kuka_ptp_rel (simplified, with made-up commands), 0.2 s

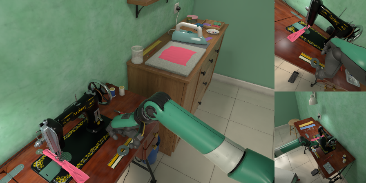R joints -37 12 90 5 -65 -9, 545 399 816, 0 0 -100, 71 71 0, 34, tips 23 20 140, 23 96 142, 8 54 93. Camera 72 460 1437, 77 -19 -61, -24 -97 0

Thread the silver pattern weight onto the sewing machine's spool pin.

PTP_REL {A1 -0.55, A2 -0.03, A3 -3.04, A4 -0.22, A5 3.11, A6 0.28}
GRIP(34.2)
